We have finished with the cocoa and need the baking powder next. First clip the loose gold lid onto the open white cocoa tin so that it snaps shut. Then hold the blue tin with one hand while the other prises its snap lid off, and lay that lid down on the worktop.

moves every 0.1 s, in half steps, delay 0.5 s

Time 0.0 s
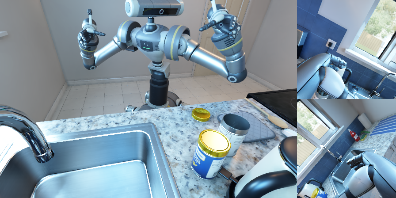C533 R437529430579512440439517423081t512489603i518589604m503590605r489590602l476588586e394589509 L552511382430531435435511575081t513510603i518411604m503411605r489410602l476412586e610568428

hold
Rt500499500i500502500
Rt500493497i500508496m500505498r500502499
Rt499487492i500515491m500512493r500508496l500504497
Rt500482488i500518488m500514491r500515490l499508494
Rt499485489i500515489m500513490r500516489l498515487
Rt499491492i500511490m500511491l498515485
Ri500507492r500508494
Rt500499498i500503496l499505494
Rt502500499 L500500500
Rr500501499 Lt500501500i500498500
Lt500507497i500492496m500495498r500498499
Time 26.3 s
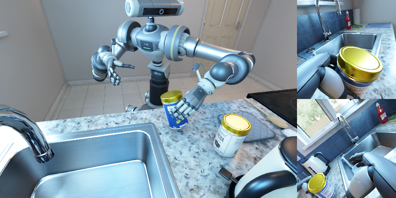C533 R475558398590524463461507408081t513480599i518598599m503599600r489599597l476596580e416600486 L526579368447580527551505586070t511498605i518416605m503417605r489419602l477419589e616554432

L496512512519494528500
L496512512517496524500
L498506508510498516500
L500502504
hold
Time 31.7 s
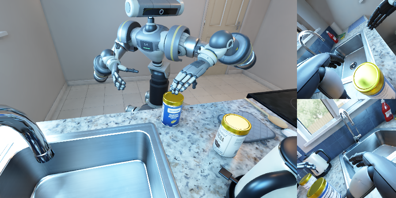C533 R484564392591527467465505407081t513480599i518598599m503599600r489599597l476596580e419599481 L530560371489599488584515552081t512520599i517402599m504402601r490401597l476405580e614549428

R532518483498498504500 L483498511477512479500
R515510492 L488500505487508486500
L497500501496504495500
hold
hold
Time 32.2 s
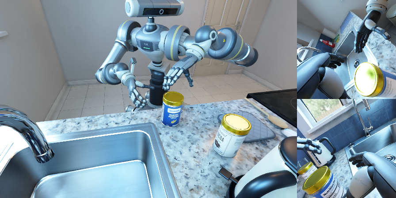C533 R503576381591533474473501404081t513480599i518598599m503599600r489599597l476596580e428597471 L526559374507593465592507538081t512520599i517402599m504402601r490401597l476405580e612544425

hold
R500500500
R510506498t500503500i500497501m500499500r500497502l500498502
R526516493500498500500t500508503i500494503m500497501
R540524489t500501500i500497502m500498501r500499501l500499500 L498512499t500497501i500502501m500501500r500502501l500501501
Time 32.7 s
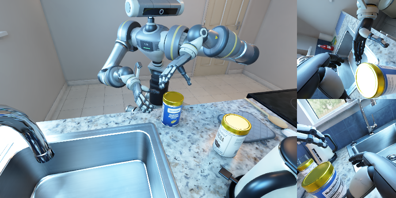C533 R506578379591534475473500404081t513480599i518598599m503599600r489599597l476596580e429597470 L524559375513589456595503532081t512520599i517402599m504402601r490401597l476405580e612543424

R548528486t500502501i500499500r500498501l500498501 L496530500500498500500t500492503i500504502m500502501
R549526485t500512503i500493502m500496501e529498483 L496540503t500498501i500501500m500501500r500503502l500502501
R549524487t500498499i501500500m500499501e520486479 L497542501t500493502i500504501m500502500
R542520488t500499501i500498502m500496503r500496502l499498501e518486482 L498540499t501485504i500507503m500505501
R531516492t500499501i500497502m500494503r500493503l499496502e516492486 L500534500t501477505i500512504m500507502
R519510494t500506503i500491503m500490503r500490503l500495503e509494491 L500526500t500505499i500498500m500501502r500503502l500503503
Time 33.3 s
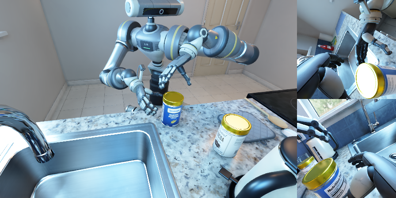C533 R514583377591534476474500403081t513484600i517594601m503597601r490597598l477593582e436598469 L524562374513589456594503533081t512517600i517404600m504402601r490402598l476405581e612543424

R506504497t500510503i500495501m500489501r500489502l500495503 L498516499t501512496i500496499m500502503r500507503l500506505
Rt500511502i500502499m500494500r500494501l500495503 L500510500t501512496i501494498m500504503r500510503l500508506
Rt500506501m500495500r500495500 Lm500509502r500511501l500509505
Rt500496499i500494502m500499501r500500499l500497501 L500500500m500511501l500508504
Rt500514502i500481504m500493501r500498500l500498501 Lt500499500i500501500m500501500r499500500l500501500
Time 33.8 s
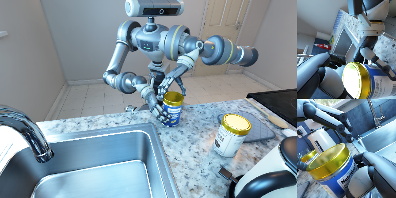C533 R524588374591534475474500403081t513488602i518590604m503589605r490589602l477585587e440595464 L523572375513589456594503533081t512505604i517411603m504408603r490405599l476407582e613546426

Rt501534500i499472503m500489500r500494501 Lt500481505i499510504m500504501r500497500l500497499
Rt502548496i499472500m500486499r500492501 Lt501463505i499519505m500508501
Ri499475500 Lt502452500i499525504m500513500r501500500l500499500
Rt502549495i500472497m500481497l500497501 Lt502457498i500521503m500514500
Rt502546496i500473498l500494502 Lt503453497i499524504m500519499r500503500l500503501
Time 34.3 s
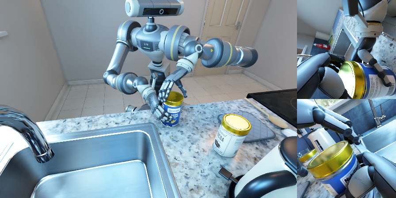C533 R524588374591534475474500403079t513493604i518587604m503583605r490583602l477579590e440595464 L523573375513589456594503533081t513517600i518405601m504415605r490417602l476418589e613546426

R502500501t502543498i500475499m500483498l500498501 L498500499499500502500r499505500l500504502
Rt501541498i500478499l500495502 L500498500500500504500
Rt501539499i500478500m500484499 L500494500499500506500l500501501
Rr501494501l501498501 L501490498496500507500
L498486499
